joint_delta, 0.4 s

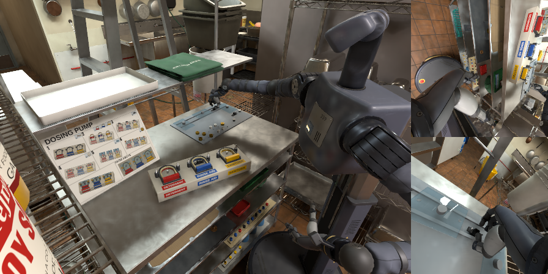R joints -1 66 10 55 50 -49 25, 400 -798 29, 0 -1 -100, 58 -81 0, 8, tips 17 31 106, 18 64 108, 7 44 74, -10 40 66, -21 39 59. L joints -53 23 28 138 91 -79 61, 193 176 102, -13 -99 -5, -51 3 86, 96, tips 15 12 123, 21 -106 124, 4 -106 125, -13 -107 122, -28 -104 102. Torso joints 780. Base. Camera 531 671 771, -4 -83 -56, -100 6 -1

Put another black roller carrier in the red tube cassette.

R516486487481493516492500t500500500i499500500m500499500r500500500l500500500 B500500500
